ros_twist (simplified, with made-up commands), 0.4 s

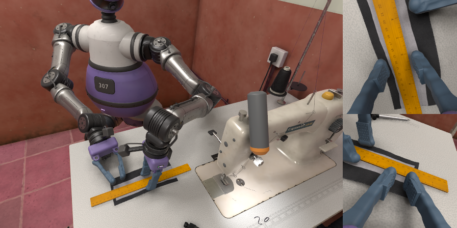R 602 325 778, 58 75 -33, 79 -61 0, 13. L 575 416 781, 13 -14 -98, -74 -68 0, 35. Camera 882 566 1301, -75 -22 -63, -31 95 4

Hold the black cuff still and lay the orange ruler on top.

right_twist: {linear: {x: 0.001, y: -0.001, z: 0.002}, angular: {x: 0.00, y: 0.00, z: 0.00}}
right_gripper: {position: 0.014}
left_twist: {linear: {x: -0.007, y: 0.007, z: 0.107}, angular: {x: 0.00, y: 0.00, z: 0.00}}
left_gripper: {position: 0.035}
